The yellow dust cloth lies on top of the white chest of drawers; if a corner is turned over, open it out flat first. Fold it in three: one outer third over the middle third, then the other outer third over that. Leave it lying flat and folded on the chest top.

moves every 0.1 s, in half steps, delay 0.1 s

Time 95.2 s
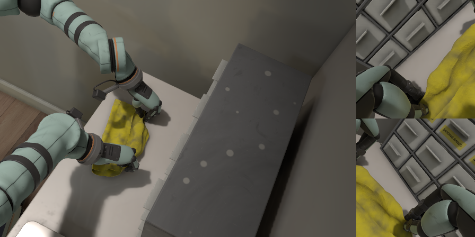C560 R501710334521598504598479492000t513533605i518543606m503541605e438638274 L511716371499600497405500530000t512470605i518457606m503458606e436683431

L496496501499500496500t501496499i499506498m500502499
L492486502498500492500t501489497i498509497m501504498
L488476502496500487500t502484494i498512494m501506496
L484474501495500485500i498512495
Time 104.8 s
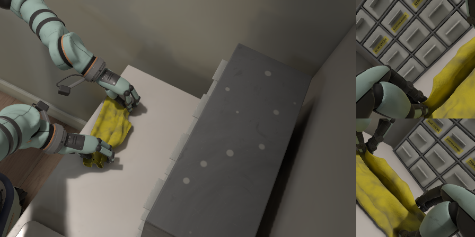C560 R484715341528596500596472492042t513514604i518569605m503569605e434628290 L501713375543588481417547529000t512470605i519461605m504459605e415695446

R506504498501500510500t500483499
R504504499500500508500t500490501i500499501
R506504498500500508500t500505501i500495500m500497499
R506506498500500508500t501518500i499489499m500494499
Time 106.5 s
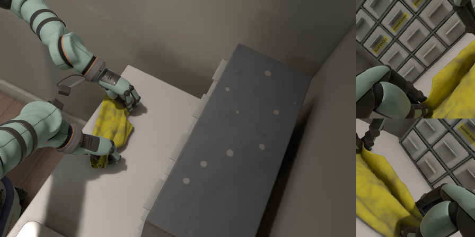C560 R488715340511599501599489492021t513522604i518555605m503556606e435630286 L501713375543588481417547529000t512470605i519461605m504459605e415695446

R510488497502500520500t500487500i500514499m500513499
R510488497503500522500i500508499
R510490497503500522500i500503500
R508490498503498522500
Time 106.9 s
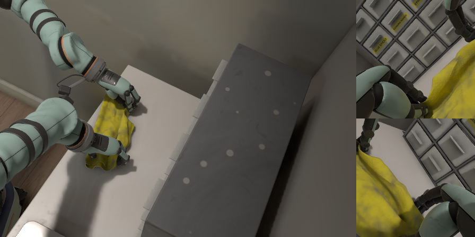C560 R490714340495600502600505492050t513508604i518571605m503571605e436632284 L501713375543588481417547529000t512470605i519461605m504459605e415695446

R507490496503500522500
R507492496502500520500
R505492496502500518500
R501494497502500514500
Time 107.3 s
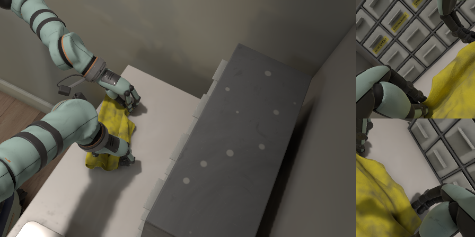C560 R492712340477597504597523493052t513507604i518571605m503571605e437635284 L501713375543588481417547529000t512470605i519461605m504459605e415695446

R501494497500500508500
R499496498499500504500
R497496499501500502500
hold
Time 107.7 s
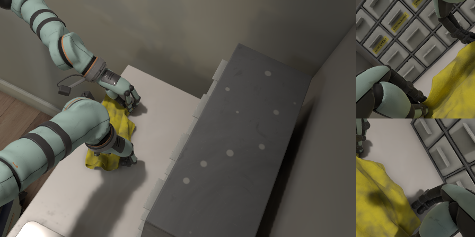C560 R492712340472596504596528493052t513507604i518571605m503571605e437637284 L501713375543588481417547529000t512470605i519461605m504459605e415695446

hold
R506498500509504508500t500504500i500498500m500497500
R516500505516506516500t500506500i500495500m500495500
R521502514516506518500
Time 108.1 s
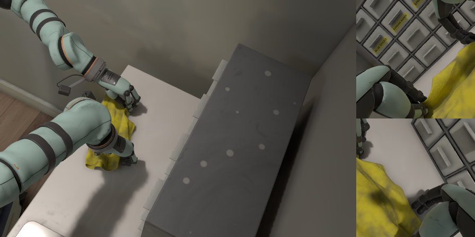C560 R493712341468594509594532492049t513509604i518570605m503570605e438640284 L501713375543588481417547529000t512470605i519461605m504459605e415695446

R517504522514504519500t500505500i500495500m500495500
R509504522509502516500t500504500i500495500m500495500
R500502519504502511500t500504500i500495500m500495500
R491500511501500510500t500504500i500495500m500495500
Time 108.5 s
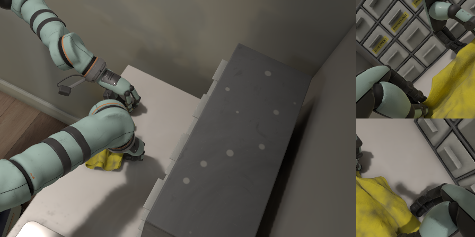C560 R496713346455588517588546493035t513515604i518563605m503563605e438649293 L501713375543588481417547529000t512470605i519461605m504459605e415695446

R486498502500500508500t500504500i500494500m500496500
R485498498502500506500t500504500i500494500m500495500
R486498494501500504500t500504500i500494500m500496500
R489496491t499504500i500494500m500496500
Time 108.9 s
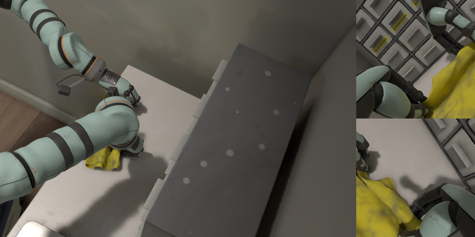C560 R494713347451585518586551494026t513519604i518557606m503558605e438650294 L501713375543588481417547529000t512470605i519461605m504459605e415695446

R493494492t499504500i500494500m500495500
R495494491t500504500i500494500
R497496490t500505500i500494500m500495500
R500496492t500505500i500494500m500495500
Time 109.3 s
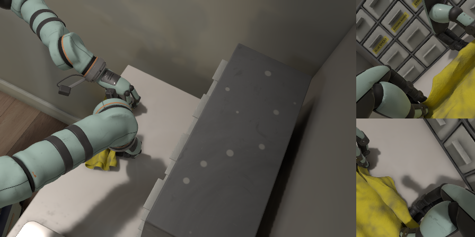C560 R494713345451585518586551493015t513523605i518550606m503553605e438649292 L501713375543588481417547529000t512470605i519461605m504459605e415695446

R500498494499500498500t500505500i500494500m500495500
R499498496501500496500t500505500i500493499m500495500
R499498496500500494500t500505500i500493498m500495500
Rt500505500i500494498m500495500
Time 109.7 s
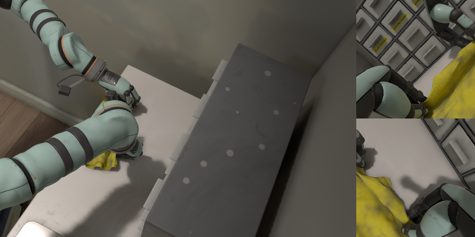C560 R495713345453586518587549493002t513529605i518542605m503546605e438648291 L501713375543588481417547529000t512470605i519461605m504459605e415695446

Rt500506500m500495500
R497496499t500507500m500495500
Rt500508499m500495500
Rt501507498i499498499m500498499
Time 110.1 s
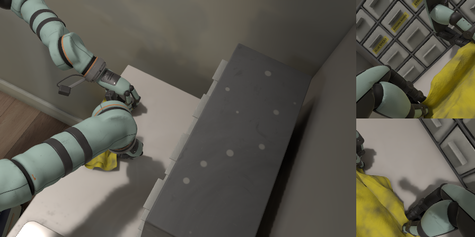C560 R495713345453587518587548493000t512531606i518542605m503542606e438648291 L501713375543588481417547529000t512470605i519461605m504459605e415695446

Rt502514495i498493497m500495497
Rt502520492i498488495m501494496
Rt503521492i499487495m501493497
hold
hold
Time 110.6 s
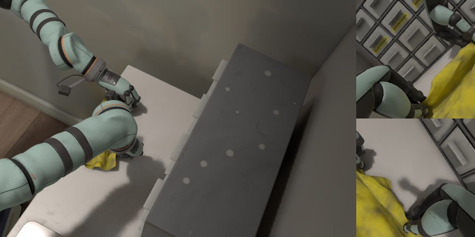C560 R495713345453587518587548493000t511532605i514542605m504541606e438648291 L501713375543588481417547529000t512470605i519461605m504459605e415695446

R495498497m500493496
R494498495
hold
hold
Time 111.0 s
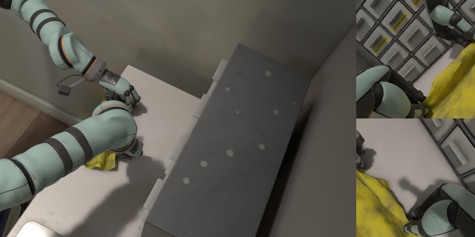C560 R495713345453587518587548493000t510532605i514542605m502541606e438648290 L501713375543588481417547529000t512470605i519461605m504459605e415695446

hold
R495494497499500490500 L497494499498500494500
R495492497498500480500 L496492499496500489500
R495490497495500472500 L496492499495500485500
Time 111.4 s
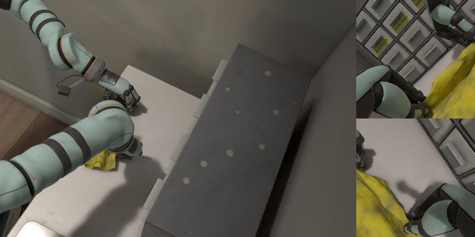C560 R495713345460590517591542493000t510532605i514542605m502541606e438645287 L501713375547586480419551529000t512470605i519461605m504459605e413697446

R495488497495500466500 L497492499495500483500
R495488497496500461500 L497492499494500481500
R493490498497500463500 L496492499494500481500
R493490498497500463500 L496492499494500481500
